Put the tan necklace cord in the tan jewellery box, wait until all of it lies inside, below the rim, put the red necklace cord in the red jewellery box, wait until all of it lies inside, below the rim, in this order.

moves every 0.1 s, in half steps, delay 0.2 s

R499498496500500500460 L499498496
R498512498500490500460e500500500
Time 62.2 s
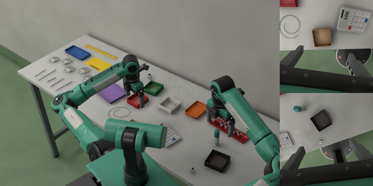C538 R562780532500600500558500419110e600756452 L473794600500600499558499418110e391778582

R496534503500476500460e502500498
R497560507500462500460e503490493
R496580509502450500466e502482491
R496592511502442500500e502500498
R496598511500440500500
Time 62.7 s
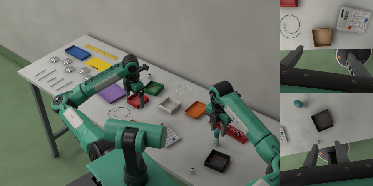C538 R562791533500600500577500436028e601754451 L473794600500600499558499418110e391778582

R495604513500440500500
R495604513500440500500
R494596511502440500500
R496582509502438500500
R497564507500444500500
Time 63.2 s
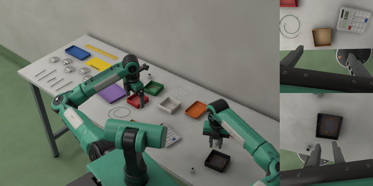C538 R560818537500600500599500485028e601767453 L473794600500600499558499418110e392778582

R497546505500456500500
R498526502502472500500
R498510498
hold
R499498496500500500500
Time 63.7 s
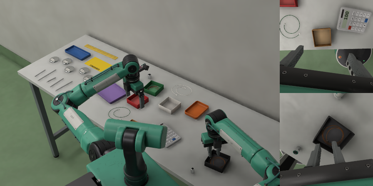C538 R560829539500600500598500519028e601773454 L473794600500600499558499418110e392778582

hold
hold
R502510500
R502528502
R502546500500498500500
R500552498
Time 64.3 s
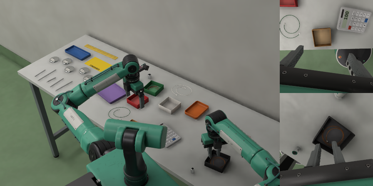C538 R560832539500600500598500519028e601774454 L473794600500600499558499418110e392778582

R498548498500498500500
R498536498
R495524497
R497516496
R500510498
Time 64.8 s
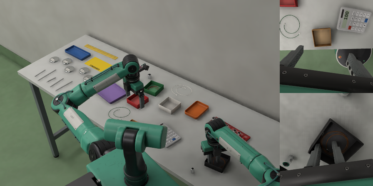C538 R560843539500600500598500520028e600780455 L473794600500600499558499418110e392778582

hold
L500498498
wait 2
R500502498
R500498498500500498472
hold
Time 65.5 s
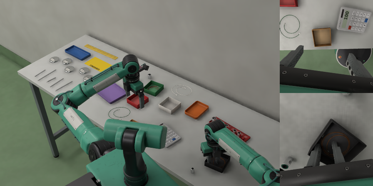C538 R559844539500600500598500520028e600781455 L473794600500600499558499418110e392778582

hold
R499496496
hold
hold
hold
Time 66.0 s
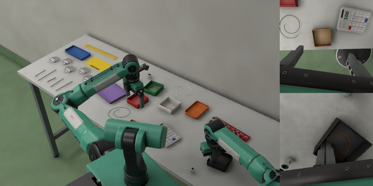C538 R559844539500600500598500520001e600780455 L473794600500600499558499418110e392778582

hold
hold
R499498496
R499496494
hold
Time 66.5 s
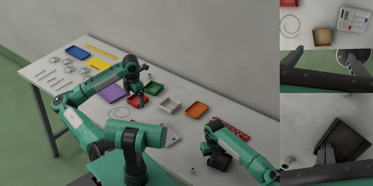C538 R559844539500600500598500520001e600780455 L473794600500600499558499418110e392778582

hold
hold
hold
R504476499
R508450498
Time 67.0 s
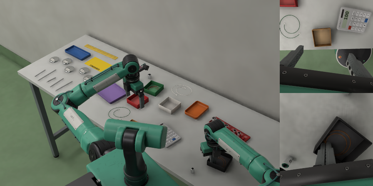C538 R559843539500600500598500520001e600780455 L473794600500600499558499418110e392778582

R512424500
R512412500500502500500
R513402502500504500500
R504400499500504500500
R473414497500504502500
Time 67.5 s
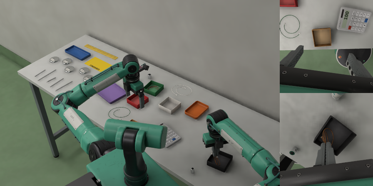C538 R562825540501600500598500519001e601770454 L473794600500600499558499418110e392778582

R438436494500504502500
R409466492500506500500
R396490490
R392502491500504500500
R394504491500506500500
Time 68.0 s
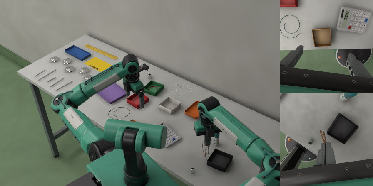C538 R546811539500600500599500515001e596763460 L473794600500600499558499418110e391778582

R394502491500506500500
R396502488500504502500
R406502490502504502500
R423502491502506502500
R442500493
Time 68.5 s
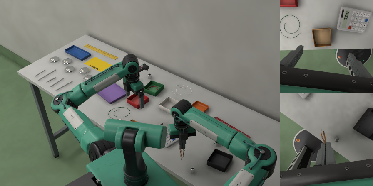C538 R519812537500600500599500510001e585762471 L473794600500600499558499418110e392778582

R458500494500504500500
R479500496
hold
hold
hold
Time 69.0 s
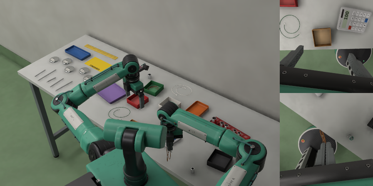C538 R510813536500600500600500507001e581762475 L473794600500600499558499418110e392778582

R499498496
hold
B500502500
B501509500
B501519500
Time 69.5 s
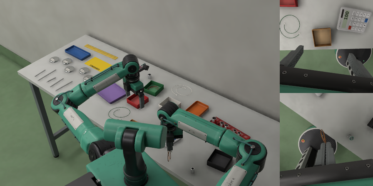C538 R510813536500600500600500507001e581762475 L473793600500600499558499418110e391778582

B502530500
B503539500
B504548500
B504554500
B504559499
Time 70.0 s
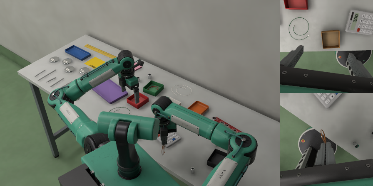C538 R502813550500600500600500507001e572762489 L464794615500600499558499418110e383778596

B504562499
B504564500
B504564500
B504561500
B504557500
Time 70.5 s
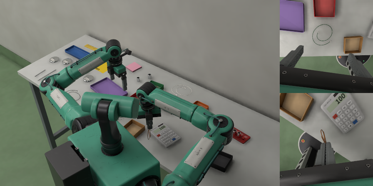C538 R485813578500600500600500507001e556762516 L448794642500600499558499418110e367778624

B504551500
B503545500
B502536500
B502527500
B501516500
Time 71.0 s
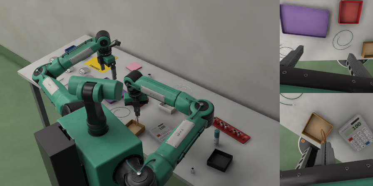C538 R472813600500600500600500507001e543762538 L435794664500600499558499418110e354778645

hold
hold
hold
hold
hold
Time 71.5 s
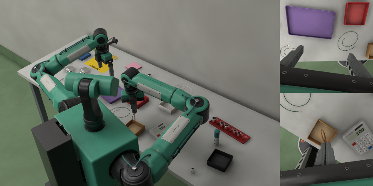C538 R470812602500600501600500507001e541762541 L433793667500600499557500418110e351778649

hold
R501516494
R500536490500498500500
R498550490 L501496496
R496552493500496500500
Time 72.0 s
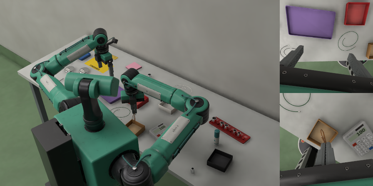C538 R470816602500600500600500508001e541764541 L433793667500600499558499418110e351778649

R493550495
R489546496
R475538495
R460530494
R454524493
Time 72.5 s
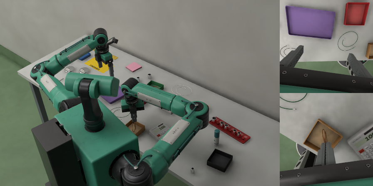C538 R467829601500600500600500509001e540770542 L433793667500600499558499418110e351778649

R458528494
R473536495
R489542496
R499540496
R504532497
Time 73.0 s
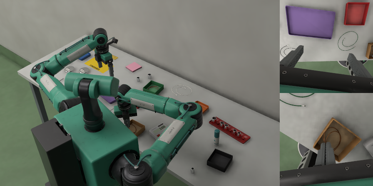C538 R459838601500600500600500509001e535775546 L433793667500600499558499418110e351778649

R504516499
hold
hold
R499498496
hold
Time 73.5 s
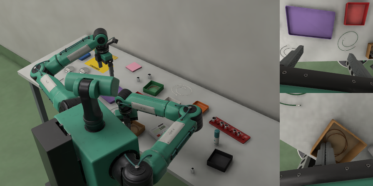C538 R459842601500600500600500509001e535777546 L433793667500600499558499418110e351778649

R500498498500500500515
R500498498
hold
hold
R499494496
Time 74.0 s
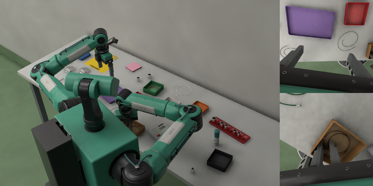C538 R459842601500600500600500509016e535777546 L433793667500600499558499418110e351778649

R499476496
R502454498
R503430495
R506412491500500500540
R512404487500500498540
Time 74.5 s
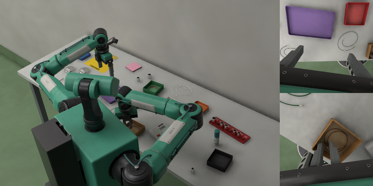C538 R460834601500600500600500509016e535773546 L433793667500600499558499418110e351778649

R513404485500500500540
R511418485500500500521
R510438488
R505466493
hold
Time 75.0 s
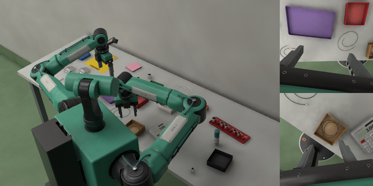C538 R463813598500600500600500509060e538761543 L433793667500600499558499418110e351778649

R500498498
hold
hold
hold
hold
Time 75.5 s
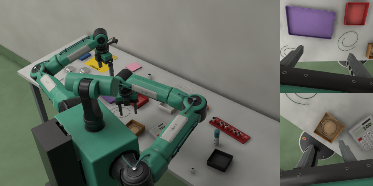C538 R463811598500600500600500509060e538761543 L433793667500600499558499418110e351778649

hold
hold
L520508506500504500460
L544520516500510500460
L566528524502514500460
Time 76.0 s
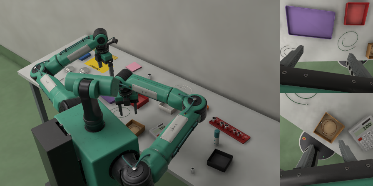C538 R463811598500600500600500509060e538761543 L434794668500600499557499418098e352776649

L581536529502516500460
L591540535500518500471
L595544536500518498500e584400524
L597546538502520498500
L597546538502520498500
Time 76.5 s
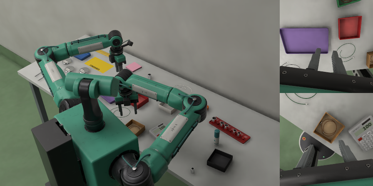C538 R463811598500600500600500509060e538761543 L455804676499600499545499411028e365750654

L599544537502518498500
L599546535502518498500
L597552536502518498500
L590558533502518498500
L573558526502518498500
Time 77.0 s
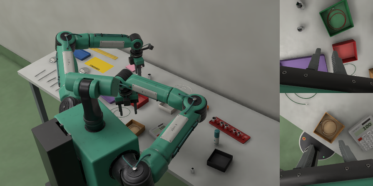C538 R463811598500600500600500509060e538760543 L480817687499600499529500404028e395738659

L555556520502518498500e579514507
L537546513502516498500e560510502
L526532507502512498500e541510502
L513516502502508498500
hold
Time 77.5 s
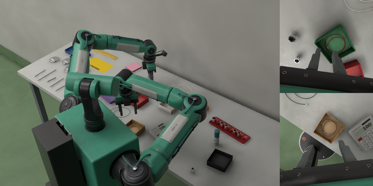C538 R463811598500600500600500509060e538760543 L493831693500600500515500401028e413741661

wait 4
L499496496
hold
hold
L499496496
hold
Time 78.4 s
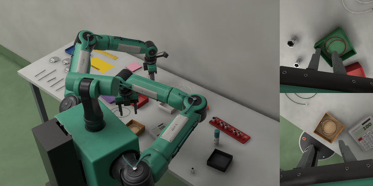C538 R463811598500600500600500509060e538760543 L494831692500600500514500401028e413741661

hold
L498512492500498500500
L497528486
L498540488498498500500
L499540496500498500500
L500534500500498500500
L500524500
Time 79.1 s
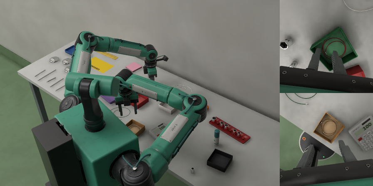C538 R463811598500600500600500509060e538760543 L493838691500600500516500401028e414744661

L500516498
L500512498
hold
hold
L499498496
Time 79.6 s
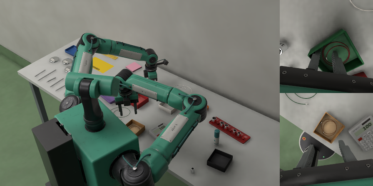C538 R463811598500600500600500509060e538760543 L493843691500600500516500401028e416746662

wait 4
L500496498500500500472
hold
hold
L499496496
hold
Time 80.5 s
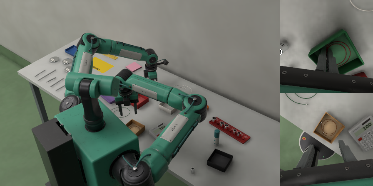C538 R463811598500600500600500509060e538760543 L493843691500600500516500401001e416746662

hold
hold
L499472494
L500446490
L503416483500502500500
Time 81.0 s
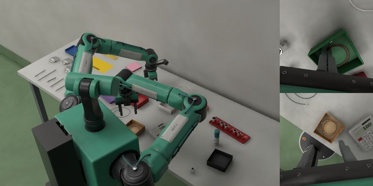C538 R463811598500600500600500509060e538760543 L493841691500600500516500401001e415745662

L502402479500504500500
L499390476500508500500
L490394469500508500500
L467418447500510502500
L445452427500510502500
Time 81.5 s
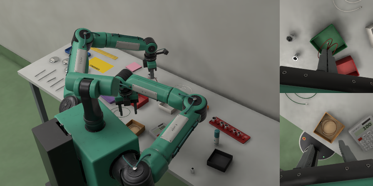C538 R463811598500600500600500509060e538760543 L493817686500600500512500401001e408735659

L430482414500510500500
L425500411500510500500
L433508422500510500500
L443508432500508502500
L457508447498508502500
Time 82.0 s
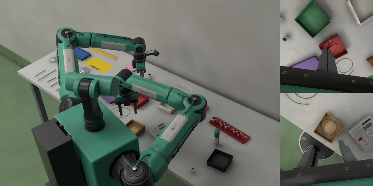C538 R463811598500600500600500509060e538760543 L477812666501600501503501400001e387734656

L470504463498506500500
L484502481
hold
hold
hold
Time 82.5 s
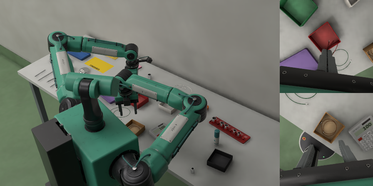C538 R463811598500600500600500509060e538760543 L470813659501600500498500400001e380737655

hold
L502514489500500502500
L505532485
L505544485e520508508
L504546491500498500500e518518511
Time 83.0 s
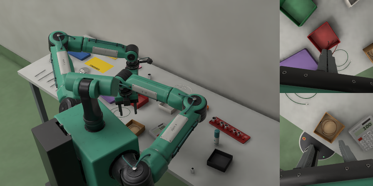C538 R463811598500600500600500509060e538760543 L471817657499600500499500400001e382737656

L500546500e514516509
L500542512
L499534527
L499526537
L500524541
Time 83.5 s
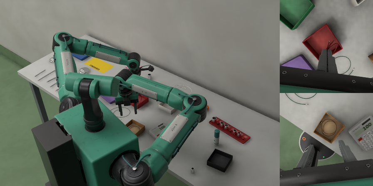C538 R463811598500600500600500509060e538761543 L472828659499600500499500400001e386740658

L499528535
L498534521
L499538506
L502536498
L500528492
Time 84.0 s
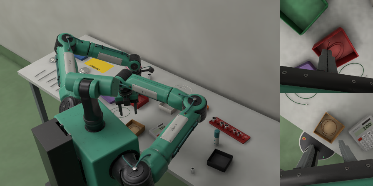C538 R463811598500600500600500509060e538761543 L472837667499600500500500400001e388743659

L498514492
hold
L500498498
hold
hold
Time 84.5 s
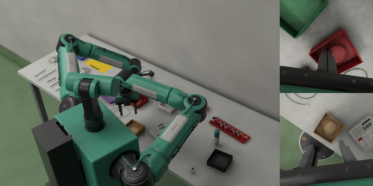C538 R463811598500600500600500509060e538761543 L472841666499600500500500400001e390744660

L500496498500500500515
hold
hold
L499498496
L499494496
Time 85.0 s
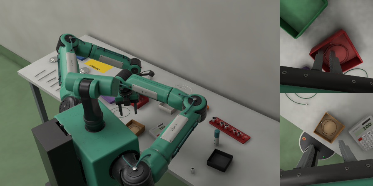C538 R463811598500600500600500509060e538761543 L472841666499600500500500400016e390744660

L500476498
L500454498
L497430495
L492412491500500500540
L487402488502500500540e465488487
